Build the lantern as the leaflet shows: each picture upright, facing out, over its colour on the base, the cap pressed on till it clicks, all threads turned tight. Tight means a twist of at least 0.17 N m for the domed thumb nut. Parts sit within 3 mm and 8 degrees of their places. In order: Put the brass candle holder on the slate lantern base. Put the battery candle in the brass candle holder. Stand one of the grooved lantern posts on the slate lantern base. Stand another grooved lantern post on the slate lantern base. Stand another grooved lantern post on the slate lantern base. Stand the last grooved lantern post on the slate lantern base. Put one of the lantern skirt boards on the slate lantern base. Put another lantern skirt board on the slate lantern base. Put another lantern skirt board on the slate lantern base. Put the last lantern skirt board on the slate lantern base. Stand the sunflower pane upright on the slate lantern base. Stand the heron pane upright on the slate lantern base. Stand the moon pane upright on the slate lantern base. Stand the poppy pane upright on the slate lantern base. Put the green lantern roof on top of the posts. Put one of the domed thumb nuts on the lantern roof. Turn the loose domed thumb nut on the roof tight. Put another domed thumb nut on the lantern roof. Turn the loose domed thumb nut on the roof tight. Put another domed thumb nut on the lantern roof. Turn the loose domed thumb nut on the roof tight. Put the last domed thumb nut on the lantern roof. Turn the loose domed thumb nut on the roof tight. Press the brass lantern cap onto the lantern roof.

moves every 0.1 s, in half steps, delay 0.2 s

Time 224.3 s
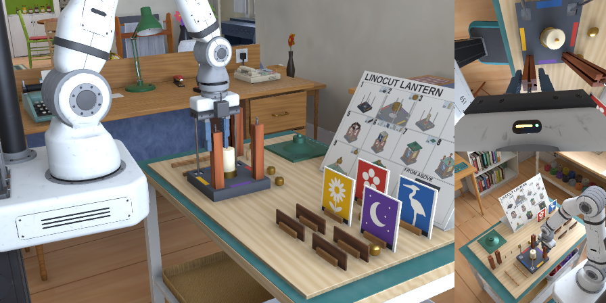C519 R490603549500600500588501547034e453464524

R502402539
R504422576
R509458609
R512490627
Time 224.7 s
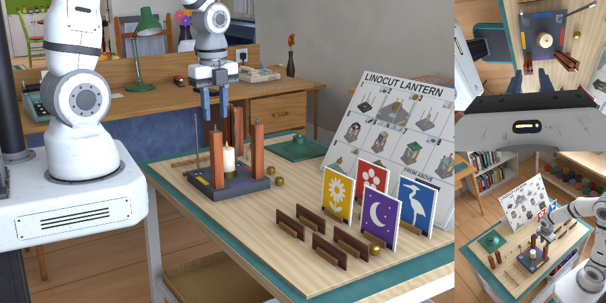C519 R490584554500600500588500547034e439459515

R512508634
R510512634
R510512634502498499500
R510512634
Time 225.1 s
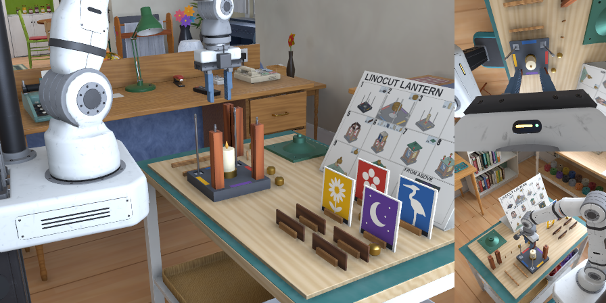C519 R493582583500600499588501547038e446463529

R510512636
R510512636
R510510636
R511514632500498500500
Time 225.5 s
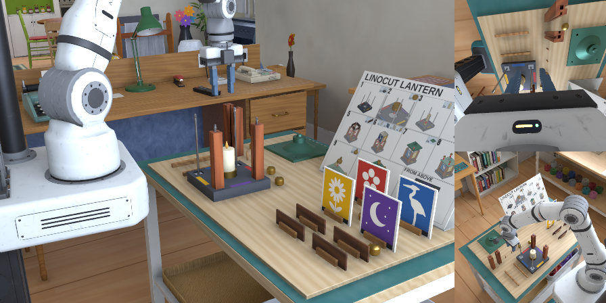C519 R494583607500600499588500548038e451469543

R510530618
R508548595
R506554559
R505548526
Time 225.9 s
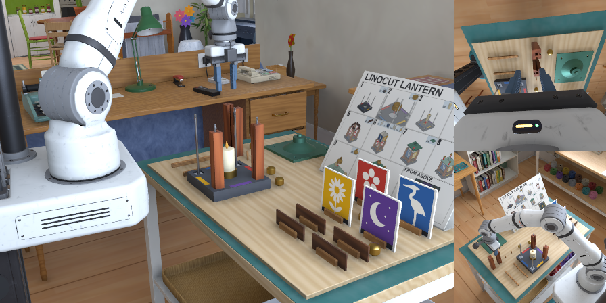C519 R496588633500600498587501549038e456481561

R502530506
hold
hold
hold
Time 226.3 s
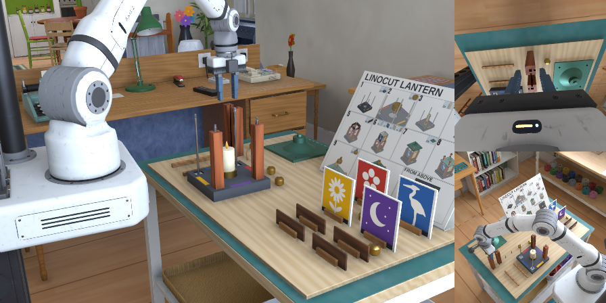C519 R497596638500600499587500549038e459489568

R501518498
R503538497
R501554498501500502500
R502556499
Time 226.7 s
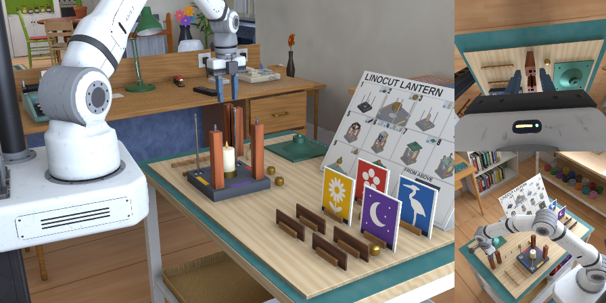C519 R497598638500600499587500549038e459489568

R500552500
R500542500
R500524500
R499508498
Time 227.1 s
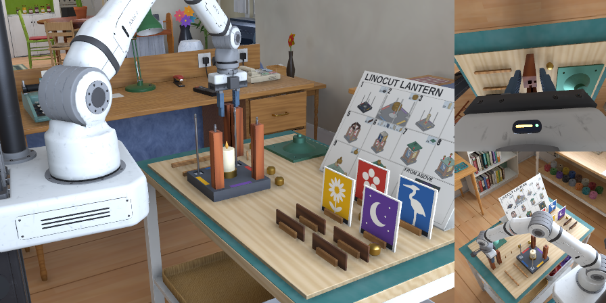C519 R497609638499600499587501549038e461494572

hold
R500498500502500499474
hold
R500500500
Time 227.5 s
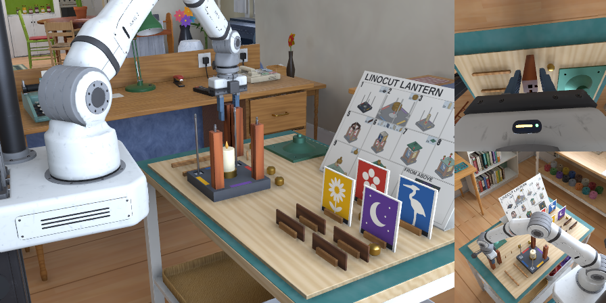C519 R497611638499600500587501549038e462496573

hold
hold
hold
hold
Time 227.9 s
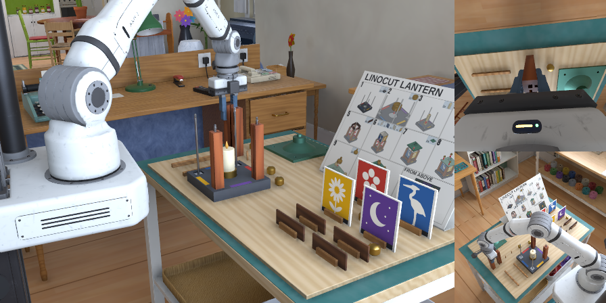C519 R497611638500600500587500549023e462495573

hold
R500476500
R500448500
R500412500
R499386498
R498368492
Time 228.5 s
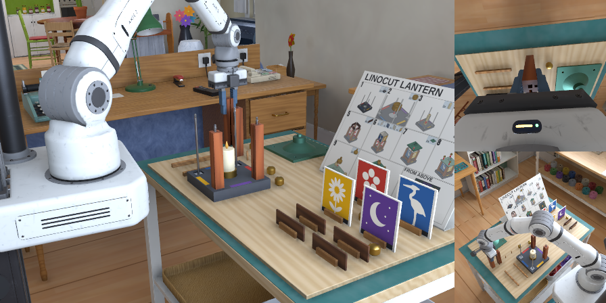C519 R497601638500600500587500549023e460491570

R493366481
R482384449
R472408412
R464432385
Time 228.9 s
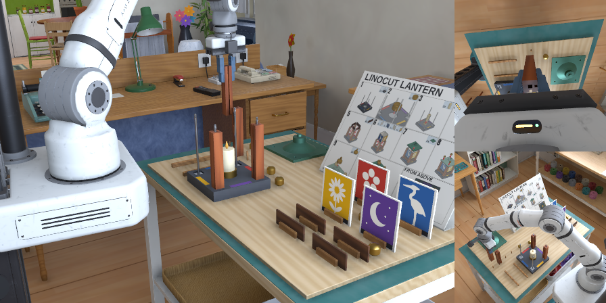C519 R496578635500600500587500549023e456483562

R460446376498502501500
R457454375
R457454373
R458454370
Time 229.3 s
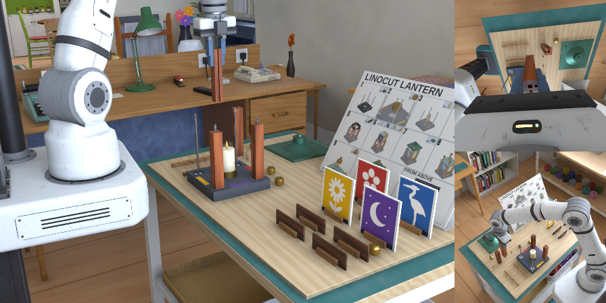C519 R489564612500600501588500548023e447468542

R459458372
R461478380498502501500
R465504396
R478528434
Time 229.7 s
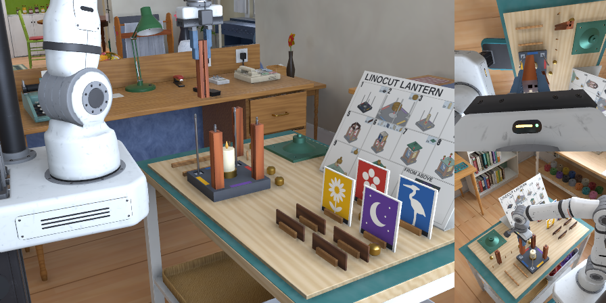C519 R480555586500600501588500548023e434459519

R490540472
R499530496
hold
R499500498
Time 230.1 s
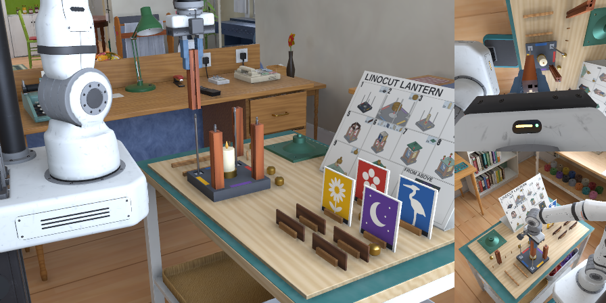C519 R476561574499600500588501547023e427457509

hold
hold
R501508502502500499500
R500516500
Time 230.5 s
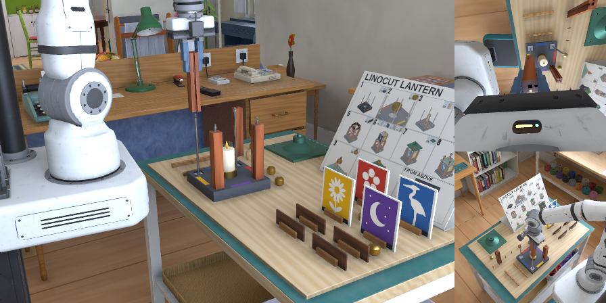C519 R476561574500600500588500547023e427457509

R500520500
R500518500
R500518500
R500516500
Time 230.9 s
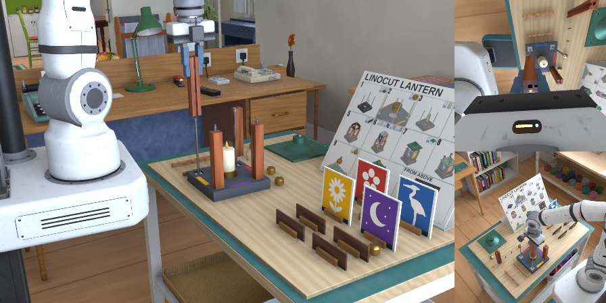C519 R476565574500600500588500547023e428457511

hold
R500502500
hold
hold
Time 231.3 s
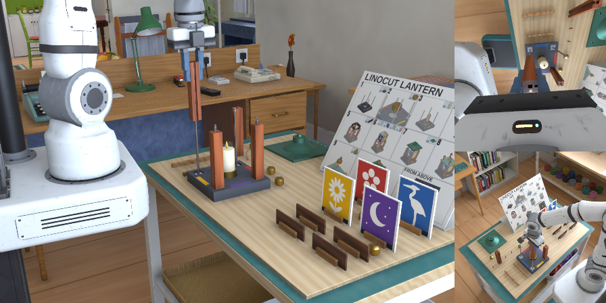C519 R476567574500600501588500547023e429457512

R500518500
R500538500
R500564500
R501580502
R500594500
